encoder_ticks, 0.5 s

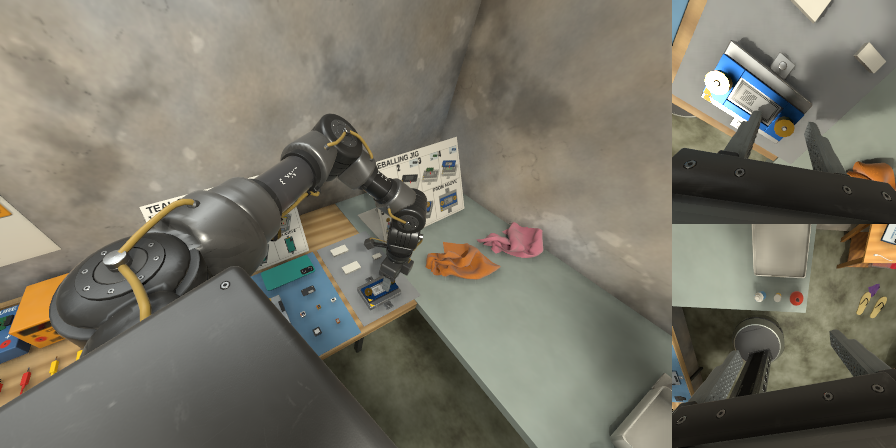R joints -24 144 26 110 -60 41 146, 460 -386 447, 0 0 -100, 0 -100 0, 110. L joints 88 26 -128 85 -51 1 -110, 542 262 42, 0 0 -100, 99 16 0, 55. Torso joints 819. Base. Head 46 44. Camera 107 59 717, 50 52 -70, 72 -70 0
1778,3692,2346,3299,1362,2515,3707,110,3053,2338,589,3017,1467,2064,793,55,819,0,0,2048,2570,2549

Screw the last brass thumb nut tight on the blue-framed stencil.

1779,3691,2346,3300,1362,2515,3708,110,3139,2379,614,3133,1404,2071,844,55,819,0,0,2048,2570,2549
